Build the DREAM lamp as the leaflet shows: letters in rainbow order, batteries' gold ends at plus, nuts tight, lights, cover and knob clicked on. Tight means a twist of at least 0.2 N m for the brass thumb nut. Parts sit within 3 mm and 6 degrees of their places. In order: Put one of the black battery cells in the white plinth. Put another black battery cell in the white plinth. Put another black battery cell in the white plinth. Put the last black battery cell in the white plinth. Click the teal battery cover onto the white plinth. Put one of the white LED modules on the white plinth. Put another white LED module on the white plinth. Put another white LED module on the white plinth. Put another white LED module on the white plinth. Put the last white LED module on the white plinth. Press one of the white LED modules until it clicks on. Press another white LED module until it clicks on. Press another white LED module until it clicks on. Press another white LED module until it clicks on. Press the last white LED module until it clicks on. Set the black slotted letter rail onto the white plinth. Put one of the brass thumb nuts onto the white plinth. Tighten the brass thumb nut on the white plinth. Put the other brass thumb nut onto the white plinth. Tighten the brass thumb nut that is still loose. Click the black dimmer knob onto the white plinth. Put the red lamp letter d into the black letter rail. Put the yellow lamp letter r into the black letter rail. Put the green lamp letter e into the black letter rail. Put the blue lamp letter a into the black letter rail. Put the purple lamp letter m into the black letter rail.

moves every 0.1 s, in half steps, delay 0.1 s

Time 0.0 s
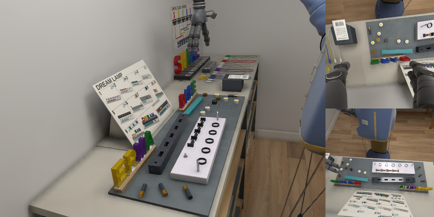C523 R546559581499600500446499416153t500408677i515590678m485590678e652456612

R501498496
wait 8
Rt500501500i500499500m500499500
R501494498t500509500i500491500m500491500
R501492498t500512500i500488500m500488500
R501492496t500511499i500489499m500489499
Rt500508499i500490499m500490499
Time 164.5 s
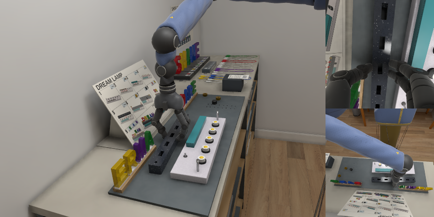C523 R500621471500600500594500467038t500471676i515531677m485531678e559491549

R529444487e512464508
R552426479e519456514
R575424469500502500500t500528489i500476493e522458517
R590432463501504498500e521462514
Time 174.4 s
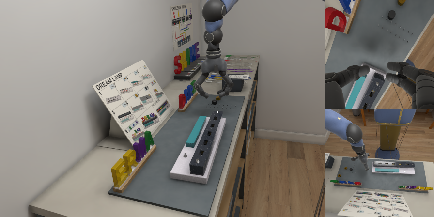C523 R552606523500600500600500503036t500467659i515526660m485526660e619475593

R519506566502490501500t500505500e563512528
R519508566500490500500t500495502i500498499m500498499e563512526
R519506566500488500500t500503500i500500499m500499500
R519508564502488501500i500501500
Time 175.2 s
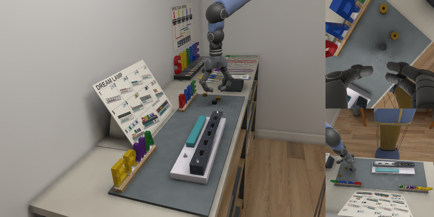C523 R560610552500600500598500520029t500473659i515525660m485525660e644481602

R520516562500490500500e555548518
R519518564500490500500
R520520562502488501500
R517526557502490501500
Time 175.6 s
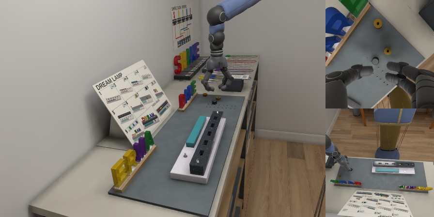C523 R564615566500600499596500528029t500473659i515525660m485525660e656488606

R515530548502492501500
R510528532502494501500
R506522514e511526505
R501514502e503524503
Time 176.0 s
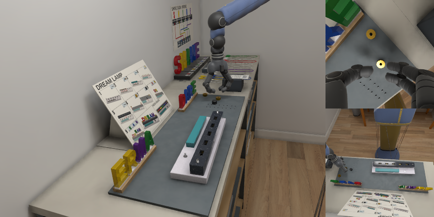C523 R567621574500600500595500532029t500473659i515525660m485525660e660493607

R501506498e507520504
Re502514501
R501498498500500500500
R501498496
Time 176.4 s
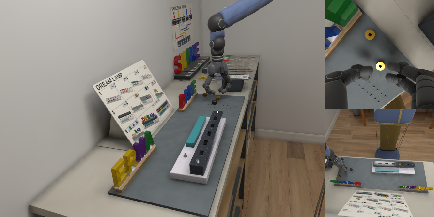C523 R566623574500600500595500532029t500473659i515525660m485525660e660495607

hold
hold
hold
R501506498
R501516498
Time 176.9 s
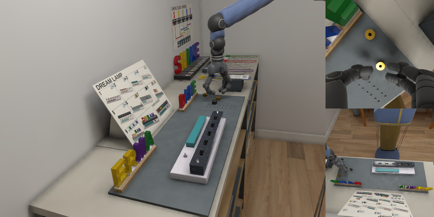C523 R566623574500600500595500532029t500473659i515525660m485525660e660495607

R501528496
R501532496
R501526496
R503516497e501518502
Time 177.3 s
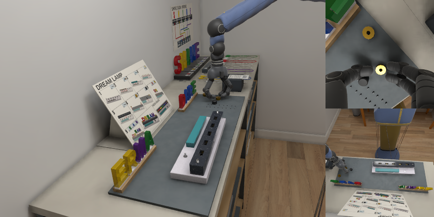C523 R566630574500600500595500532029t500473659i515525660m485525660e658498607

R502506499e506516502
hold
hold
Rt500503500i500496500m500496500
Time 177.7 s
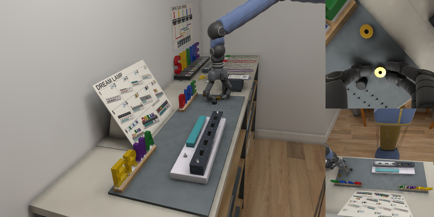C523 R567631574500600500595500532029t500473659i515525660m485525660e658500607

Rt500510500m500495500
Rt500504500i500495501m500495500
Rt500503500i500495501m500495500
Rt500496499i500495500m500500499
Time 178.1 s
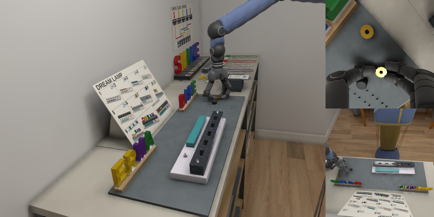C523 R567631574500600500595500532019t500479659i515520661m485520661e658500607

Rt500502498i500497498m500497498
Rt500511493i500492495m500490495
Rt500516491i500489493m500487493
Rt500513493i500490495m500488494
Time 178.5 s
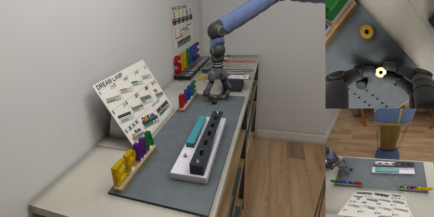C523 R567631574500600500595500532013t500481656i515516658m485518659e658500607

Rt500513494i500490496m500487494
Rt500512495
Ri500491497m500488495
Rt500511495i500492497
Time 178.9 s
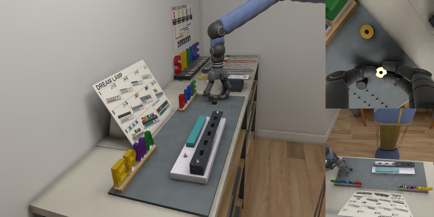C523 R567631574500600500595500532013t500482657i515515659m485518659e658500607

R501494496t500509496i500493497m500490496
R499482496500498500500t500508496i500494497
R498464491500496500500m500491496
R496440472500486500500t500507497i500495498
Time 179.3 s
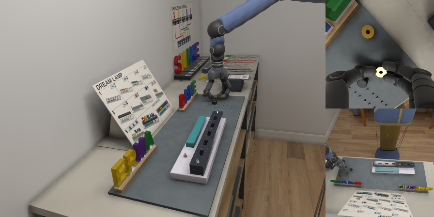C523 R566629573500600500594500533013t500481657i515515659m485518660e658500607

R492424448500474500500
R485424421500458500500
R480434401501446498500t500508496i500494497e444462490
R477450390501440498500t500509495m500490495e427462486
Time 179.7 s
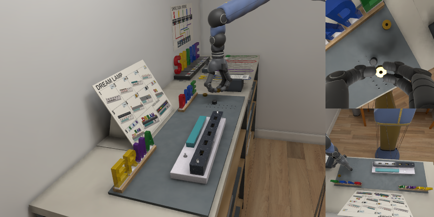C523 R563613558499600500581500559013t500481658i515515659m485518660e652492606

R475460383500438500500t500510495i500493497m500489495e417466478
R478472381498436499500e417472476
R480476382498434499500t500509495e411474470
R478482379498434499500e402476464
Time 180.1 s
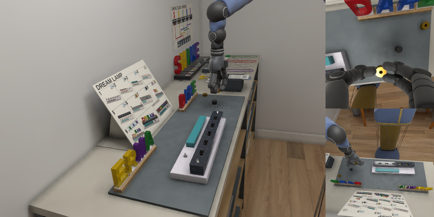C523 R558607534500600501545500589013t500481658i515515659m485517660e633484600

R477488377498436499500
R478496381498436499500
R479504390498440499500
R484510410498452499500e422500461
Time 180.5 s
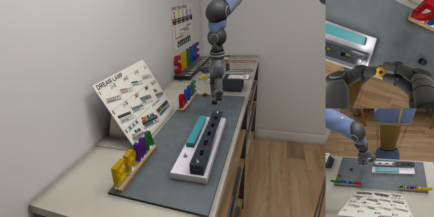C523 R553606509500600500500500600013t500481658i515515659m485517659e609481590

R490516433498464499500e439504466
R493516459498478501500
R498514479499490502500t500507497i500496498m500491496
R502508492t500506497i500497498m500493496
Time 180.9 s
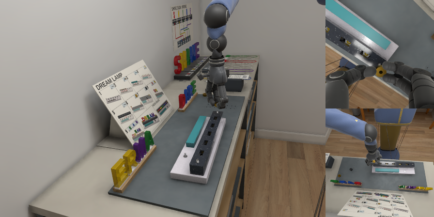C523 R551610499500600500481500598013t500481658i515515659m485517660e599482584

R501506496t500505498
hold
Rt500506497
hold
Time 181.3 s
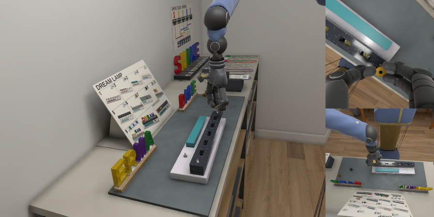C523 R551611499500600500481500598014t500480658i515516659m485517659e598483584

Rt500507496
Rm500492496
hold
Ri500496498
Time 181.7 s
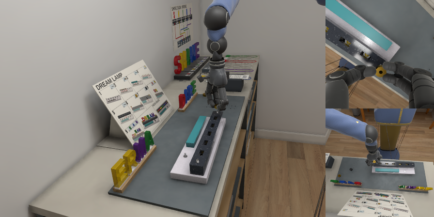C523 R551611499500600500481500598014t500481658i515516659m485517659e598483584

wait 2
R501502496
R501508496504500499500
R501512496
R501510496
R502510499
